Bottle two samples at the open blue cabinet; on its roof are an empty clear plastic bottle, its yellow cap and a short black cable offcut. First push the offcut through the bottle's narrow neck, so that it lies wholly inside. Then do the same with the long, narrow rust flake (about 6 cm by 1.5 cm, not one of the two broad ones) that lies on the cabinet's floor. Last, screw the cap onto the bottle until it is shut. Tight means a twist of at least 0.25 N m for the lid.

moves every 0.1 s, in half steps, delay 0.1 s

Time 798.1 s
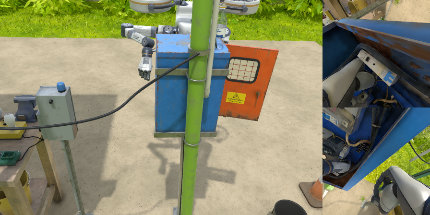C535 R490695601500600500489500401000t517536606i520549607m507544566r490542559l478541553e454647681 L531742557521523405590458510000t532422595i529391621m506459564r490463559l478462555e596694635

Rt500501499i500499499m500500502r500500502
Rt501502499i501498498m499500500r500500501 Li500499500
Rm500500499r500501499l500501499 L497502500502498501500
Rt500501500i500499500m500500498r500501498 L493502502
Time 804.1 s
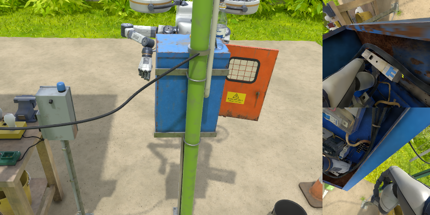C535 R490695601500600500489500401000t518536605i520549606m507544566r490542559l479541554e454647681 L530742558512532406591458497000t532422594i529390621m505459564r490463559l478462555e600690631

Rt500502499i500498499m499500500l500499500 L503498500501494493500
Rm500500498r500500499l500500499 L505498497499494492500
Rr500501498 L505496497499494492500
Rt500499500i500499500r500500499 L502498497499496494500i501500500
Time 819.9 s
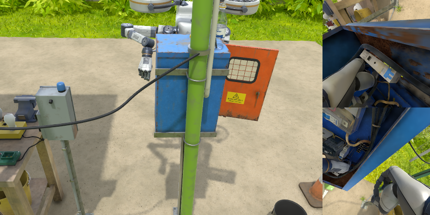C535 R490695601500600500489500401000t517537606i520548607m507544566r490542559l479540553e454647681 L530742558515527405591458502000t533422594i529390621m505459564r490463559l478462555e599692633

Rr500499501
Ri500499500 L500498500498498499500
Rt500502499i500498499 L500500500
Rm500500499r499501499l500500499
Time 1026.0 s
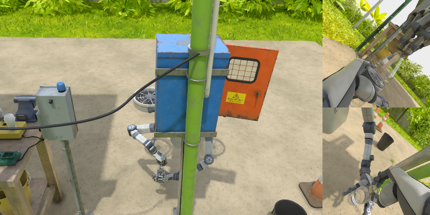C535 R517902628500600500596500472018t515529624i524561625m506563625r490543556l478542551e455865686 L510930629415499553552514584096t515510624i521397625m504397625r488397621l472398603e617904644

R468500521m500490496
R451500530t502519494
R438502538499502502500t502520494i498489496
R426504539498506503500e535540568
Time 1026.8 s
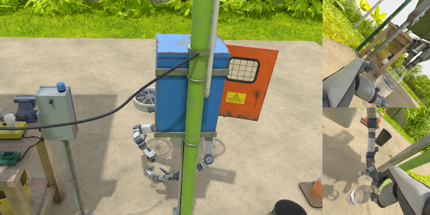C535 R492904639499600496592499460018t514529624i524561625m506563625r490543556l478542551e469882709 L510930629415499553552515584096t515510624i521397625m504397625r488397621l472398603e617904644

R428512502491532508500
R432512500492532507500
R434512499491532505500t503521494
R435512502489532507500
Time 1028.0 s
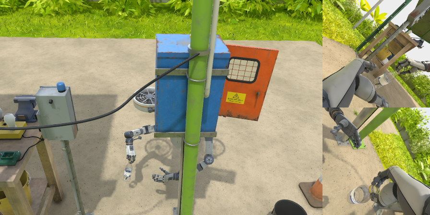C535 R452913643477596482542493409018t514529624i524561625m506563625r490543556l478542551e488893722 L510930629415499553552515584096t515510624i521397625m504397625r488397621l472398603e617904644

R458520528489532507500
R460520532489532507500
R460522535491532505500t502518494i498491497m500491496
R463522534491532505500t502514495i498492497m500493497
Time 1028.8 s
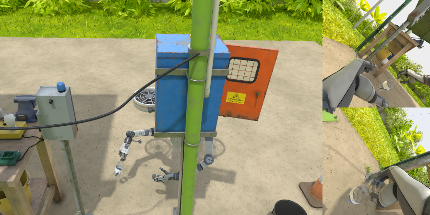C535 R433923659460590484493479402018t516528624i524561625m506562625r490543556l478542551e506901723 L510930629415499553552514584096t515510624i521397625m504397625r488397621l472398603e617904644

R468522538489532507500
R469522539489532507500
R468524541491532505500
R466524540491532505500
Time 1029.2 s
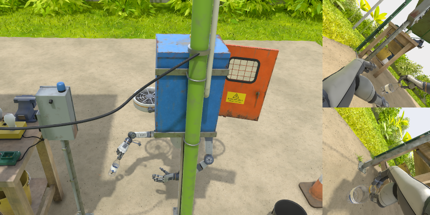C535 R425928667453587487470471409018t516528624i524561625m506562625r490543556l478542551e513905720 L510930629415499553552514584096t515510624i521397625m504397625r488397621l472398603e617904644

R468524538491530505500
R468524538491532505500
R468522538491532505500e512504494
R468520538492532507500e507494508
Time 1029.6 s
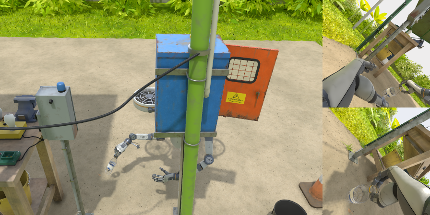C535 R418933674448585492453464419018t516528624i524561625m506562625r490543556l478542551e517907716 L510930629415499553552514584096t515510624i521397625m504397625r488397621l472398603e617904644

R468522538492532507500e504494508
R469522537489530507500e501504496
R468522538489530507500e500516477
R471520533491528505500e500520464
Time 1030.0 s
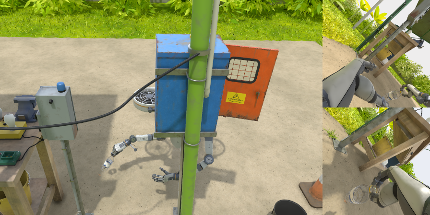C535 R410937683443582499438456435018t516528624i524561625m506562625r490543556l478542551e517908715 L510930629415499553552514584096t515510624i521397625m504397625r488397621l472398603e617904644

R476518527495524503500t501517495i498492498e497518465
R486510515498514503500t501516495i498493498
hold
Rt502515496
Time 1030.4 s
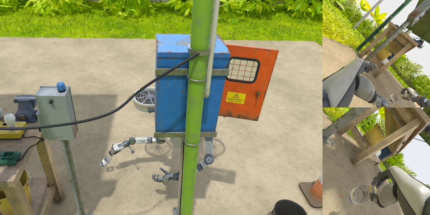C535 R406940688441581504430452447018t515529624i523561625m506563625r490543556l478542551e517910711 L510930629415499553552514584096t515510624i521397625m504397625r488397621l472398603e617904644

hold
R497502500498502499500
R483510499491506495500t502516495i499492497
R466516501481512492500
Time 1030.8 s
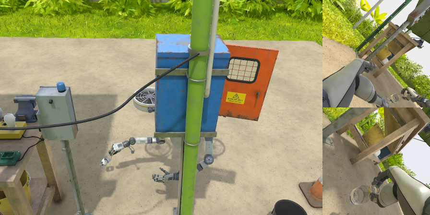C535 R404941688443582503428452450019t515529624i523561625m506563625r490543556l478542551e515911710 L510930629415499553552515584096t515510624i521397625m504397625r488397621l472398603e617904644

R458518502476516492500
R455520503476516492500
R455520503476518492500
R454518504476518492500
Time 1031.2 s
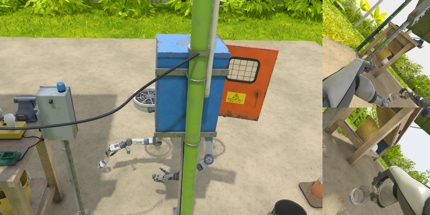C535 R396945688448585495421450465018t515529624i523562625m506563625r490543556l478542551e505911704 L510930629415499553552515584096t515510624i521397625m504397625r488397621l472398603e617904644

R455520503475516490500
R455522503477516490500
R459524501479516491500t501518494i499491497m500491496
R466524501481516492500t501519494i498490497
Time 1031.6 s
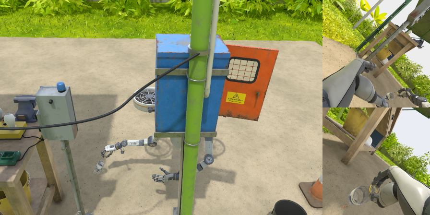C535 R386949688453587486414452485018t515529624i523562625m506563625r490543556l478542551e494909700 L510930629415499553552514584096t515510624i521397625m504397625r488397621l472398603e617904644

R478524503482514494500t502520494m500490496
R486522502487510495500i498489497e477492487
R493514502e487496490
Rt502521493
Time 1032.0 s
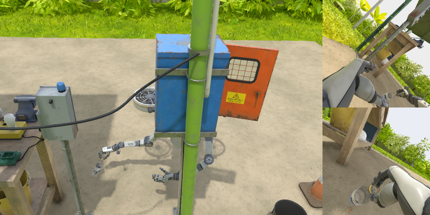C535 R381954688456588480411455498018t515529624i523561625m507563625r490543556l478542551e489907697 L510930629415499553552514584096t515510624i521397625m504397625r488397621l472398603e617904644

R500500500500500500500
hold
R500500497
R494500495
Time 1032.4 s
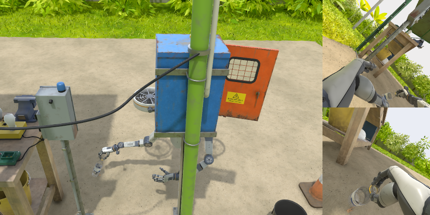C535 R381954689456588480411455498018t514529624i524561626m507563625r490543556l478542551e488907697 L510930629415499553552514584096t515510624i521397625m504397625r488397621l472398603e617904644

R488502493
R489504494
R497506498
R500506500t504521494i498489496
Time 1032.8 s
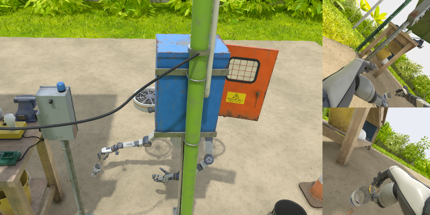C535 R379955687456588480411455498018t514529624i524561626m507563625r490543556l478542551e486905697 L510930629415499553552515584096t515510624i521397625m504397625r488397621l472398603e617904644

R502508501
R503508500
hold
hold
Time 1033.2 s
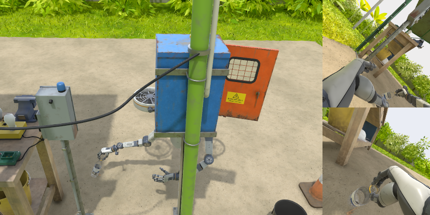C535 R379955687456587480411455498018t515530624i524561626m507563625r490543556l478542551e486905697 L510930629415499553552515584096t515510624i521397625m504397625r488397621l472398603e617904644

R506506502
R509504505
R514504508
R515502510
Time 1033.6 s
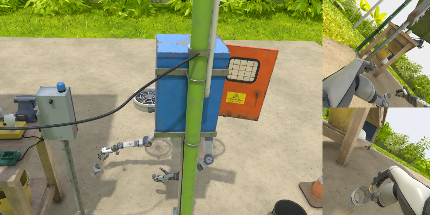C535 R381955688456588480411455498018t515529624i524561625m507563625r490543556l478542551e488906697 L510930629415499553552515584096t515510624i521397625m504397625r488397621l472398603e617904644

R517500511
R519498512
R520500513
R519498515
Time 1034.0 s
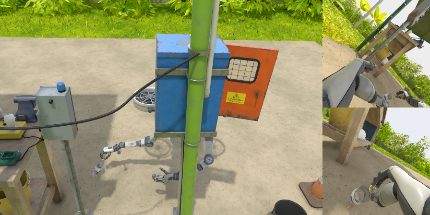C535 R385956691456588480411455498018t515529624i524561625m507563625r490543556l478542551e492908699 L510929629415499553552515584096t515510624i521397625m504397625r488397621l472398603e617904644

R519498515
R517500511
R511500506
hold
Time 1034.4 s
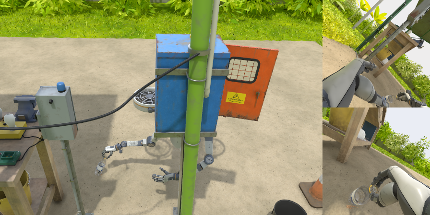C535 R388956693456588480411455498018t515529624i524561625m507563625r490543556l478542551e496909701 L510930629415499553552514584096t515510624i521397625m504397625r488397621l472398603e617904644

hold
hold
R506500499502500501500
R514500498
R522500497504500501500
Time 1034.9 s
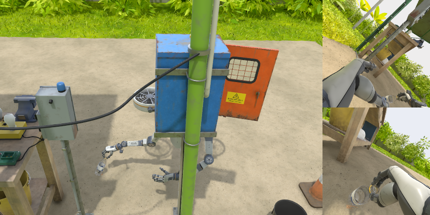C535 R389955693456588480411455498018t515529624i524561625m507563625r490543556l478542551e498910701 L510930629415499553552514584096t515510624i521397625m504397625r488397621l472398603e617904644

R529500495506500502500
R532500495506500502500
R532500495504500501500
R532500495506502499500
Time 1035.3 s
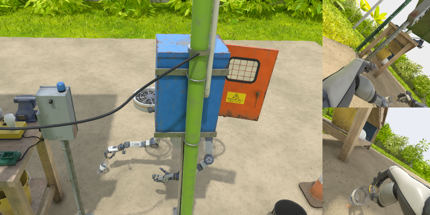C535 R396955692455588484411454496018t515529624i524561625m507563625r490543556l478542551e505913699 L510930629415499553552514584096t515510624i521397625m504397625r488397621l472398603e617904644

R531500496507502501500
R532500495504500501500
R532500495504500501500
R532500495507500501500
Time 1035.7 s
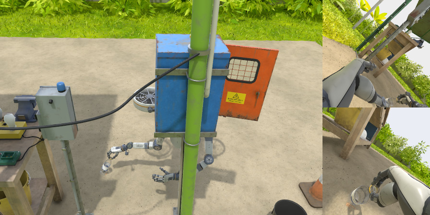C535 R402955691454588488412453495018t515529624i524561625m507563625r490543556l478542551e513915695 L510930629415499553552515584096t515510624i521397625m504397625r488397621l472398603e617904644

R531498496t504521493
R525498497506500499500e525504484
R518500496e518504481
R510502497e510502487
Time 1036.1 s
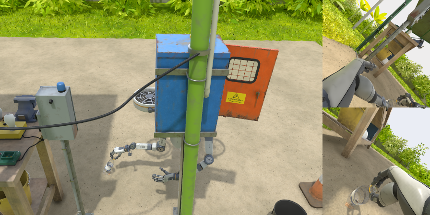C535 R408955691454588492412453494018t516529624i524561625m507563625r490543556l478542551e519916692 L510929629415499553552514584096t515510624i521397625m504397625r488397621l472398603e617904644

Re502502497
R500500500
hold
hold
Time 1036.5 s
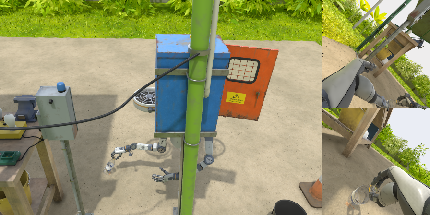C535 R409955691454588492412454493018t517529624i524561625m507562625r490543556l478542551e519917691 L510930629415499553552514584096t515510624i521397625m504397625r488397621l472398603e617904644

Re502494527
R499498502e503488551
R499498502t501515495i498492497m499493497e501486554
R498498499e499486550
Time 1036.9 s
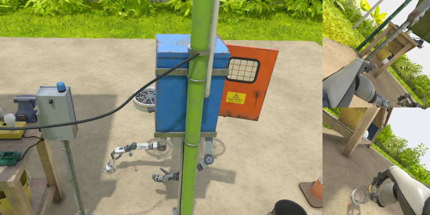C535 R409955691454589492412454493018t517529624i524561625m507562625r490543556l478542551e519915700 L510929629415499553552515584096t515510624i521397625m504397625r488397621l472398603e617904644

R498498499e496484548
R498496499499498502500e494484543
Re493484538
Re492482537
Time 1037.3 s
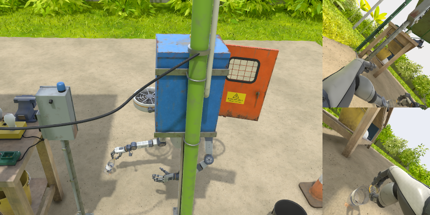C535 R409955691454589492412454493018t516529624i523562625m506562625r490543556l478542551e518911709 L510930629415499553552514584096t515510624i521397625m504397625r488397621l472398603e617904644

R498498499e491482534
Re488482531
Rt500515496m500494498e489482530
Re488482529
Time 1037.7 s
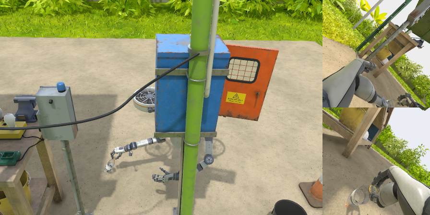C535 R409955691454589492412454493018t516529624i523562625m506562625r490543556l478542551e516907716 L510929629415499553552515584096t515510624i521397625m504397625r488397621l472398603e617904644

R498500499e485480529
R500498497e483478528
Re483478528
R498498499e481476528
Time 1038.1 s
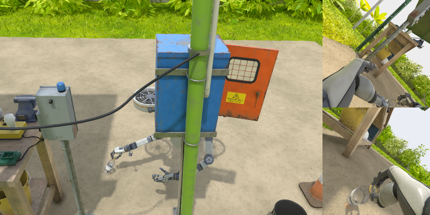C535 R409955691454589492412454493018t515529624i523561625m506563626r490543556l478542551e513903722 L510929629415499553552514584096t515510624i521397625m504397625r488397621l472398603e617904644

Rt502516495m500492497e476472527
Re473468527
R498500499t502517495e471466528
R501500498i499491497e470466525
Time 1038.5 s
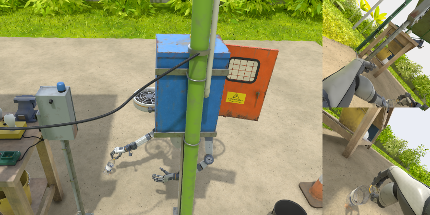C535 R409955691454588493412454493018t515529624i523561625m507563626r490543556l478542551e507896728 L510930629415499553552515584096t515510624i521397625m504397625r488397621l472398603e617904644

R509498495500498500500t502518495e484474518
R519498492504494501500m499491496e499484514
R529500489508492499500
R537500486511492499500t502519494i498490497
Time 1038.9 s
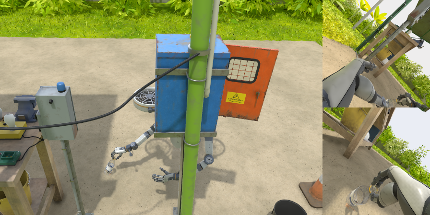C535 R412955690454588493412453489018t515529624i524561625m506563625r490543556l478542551e505892732 L510930629415499553552514584096t515510624i521397625m504397625r488397621l472398603e617904644

R538498481511492499500
R536500480513494500500
R536500480513494500500t502520493m500490496
R534498479514492498500i498489496
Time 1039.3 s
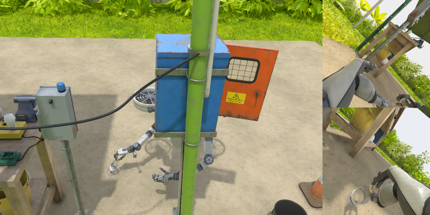C535 R422955685455589500413456479018t515529624i524561625m506563625r490543556l478542551e508891733 L510930629415499553552515584096t515510624i521397625m504397625r488397621l472398603e617904644

R533498477515492497500
R531500473514492495500
R532500472514492495500
R531500473515492497500
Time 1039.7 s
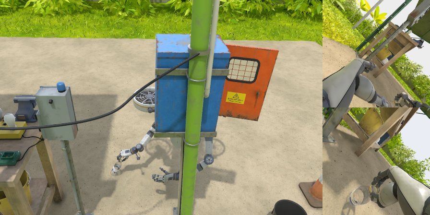C535 R429955680457590507413461470018t515529624i524561625m506563625r490543556l478542551e507889734 L510930629415499553552515584096t515510624i521397625m504397625r488397621l472398603e617904644

R530498475514492495500e482492501
R530498475512492494500
R529500479509492495500
R528500481507492495500
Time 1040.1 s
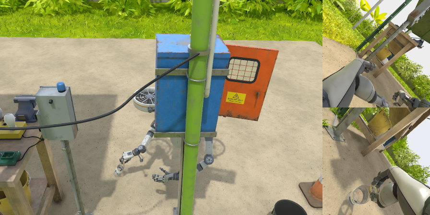C535 R435955676459590513414466462018t515529624i524561625m506563625r490543556l478542551e505888734 L510930629415499553552514584096t515510624i521397625m504397625r488397621l472398603e617904644

R524500486505492497500
R519498489504494498500
R509500495
R501500498501500498500
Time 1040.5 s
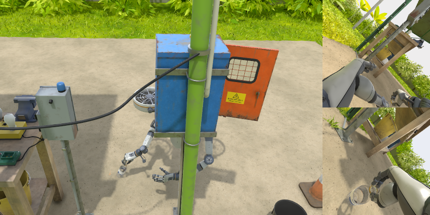C535 R440955673460591515415470456018t515529624i524561625m506563625r490543556l478542551e505888735 L510930629415499553552515584096t515510624i521397625m504397625r488397621l472398603e617904644

hold
hold
R485490503
R468480508497500500500
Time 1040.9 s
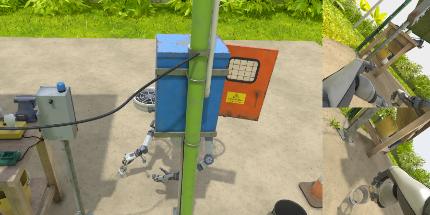C535 R439954674461591515415471456018t515529624i524561625m506563625r490543556l478542551e503887735 L510930629415499553552514584096t515510624i521397625m504397625r488397621l472398603e617904644

R452476516496500499500e488484506
R441478520496500499500e496494502
R434482522496500499500e496500499
R433486524493498499500e492504494
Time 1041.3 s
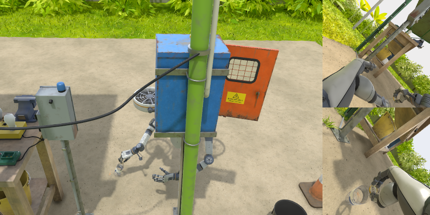C535 R428950677462592513415470457018t515529624i524561625m506563625r490543556l478542551e501885735 L510930629415499553552515584096t515510624i521397625m504397625r488397621l472398603e617904644

R430490524493498499500e487506490
R433496524496500499500e483508486
R434500522496500499500e480510484
R440502522494500501500e478510483
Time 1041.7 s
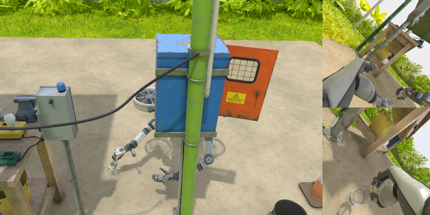C535 R413949682463593508415470458018t515529624i524561625m506563625r490543556l478542551e497886732 L510929629415499553552515584096t515510624i521397625m504397625r488397621l472398603e617904644

R451506517e475504486
R460508515497500500500e474498487
R470510509
R478512506498500499500
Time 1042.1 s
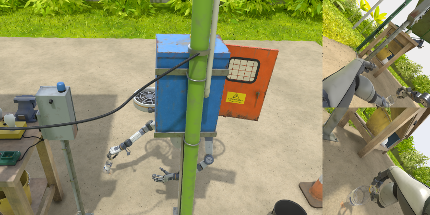C535 R402950685463593505415468458018t515529624i524561625m506563625r490543556l478542551e492886730 L510929629415499553552515584096t515510624i521397625m504397625r488397621l472398603e617904644

R489508504
R496502502
hold
hold
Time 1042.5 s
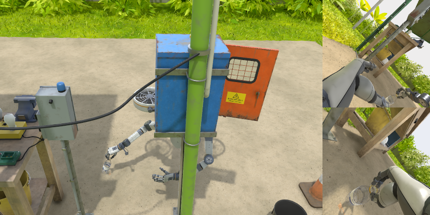C535 R400951686464593505414469459018t515529624i524561625m506563625r490543556l478542551e490886729 L510930629415499553552514584096t515510624i521397625m504397625r488397621l472398603e617904644

R505506504
R508512509
R507514508
R503510502
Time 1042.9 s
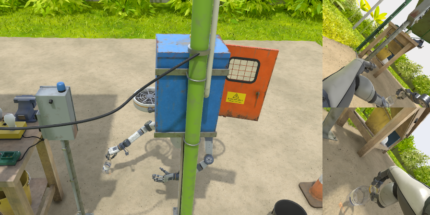C535 R401953687464593505414469459018t515529624i524561625m506563625r490543556l478542551e492887729 L510930629415499553552514584096t515510624i521397625m504397625r488397621l472398603e617904644

R500506500
hold
hold
hold
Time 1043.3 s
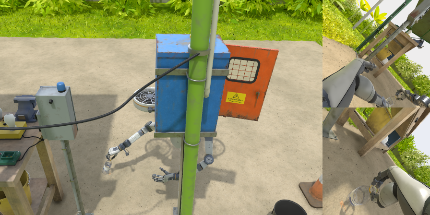C535 R401954687464593505415469459018t515529624i524561625m506563625r490543556l478542551e492888728 L510930629415499553552515584096t515510624i521397625m504397625r488397621l472398603e617904644

R500502500
R500504500
R500504500
hold
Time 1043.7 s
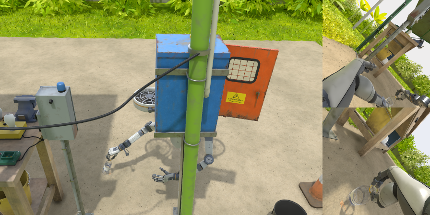C535 R401955687464593505415469459018t515529624i524561625m506563625r490543556l478542551e492888728 L510930629415499553552515584096t515510624i521397625m504397625r488397621l472398603e617904644

hold
R500504500
R502506501t503520494m500489495
R502506501
hold
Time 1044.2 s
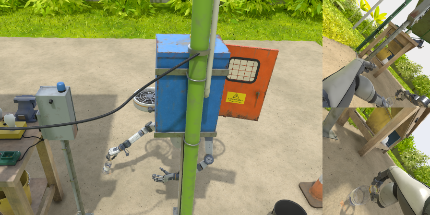C535 R401955687463593505415469458018t515529624i524561625m506562625r490543556l478542551e492889728 L510929629415499553552515584096t515510624i521397625m504397625r488397621l472398603e617904644

hold
R504504501
R513504500
R521504499
R526504500
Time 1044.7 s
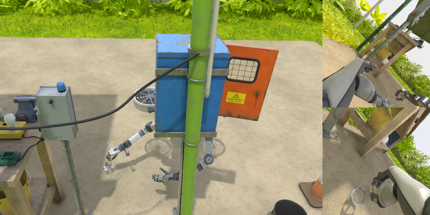C535 R403955687464593505415469458018t515529624i524561625m506562625r490543556l478542551e494890729 L510930629415499553552514584096t515510624i521397625m504397625r488397621l472398603e617904644

R528500497
R528500497
R528500497
R528500497t503521493i498489496m500491496
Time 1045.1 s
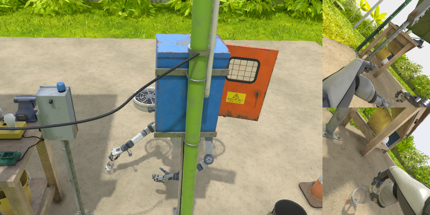C535 R409956686464593505415469459018t515529624i524561625m506562625r490543556l478542551e500891730 L510929629415499553552515584096t515510624i521397625m504397625r488397621l472398603e617904644

R528500497
R528500497
R528500497
R528500497500500500500
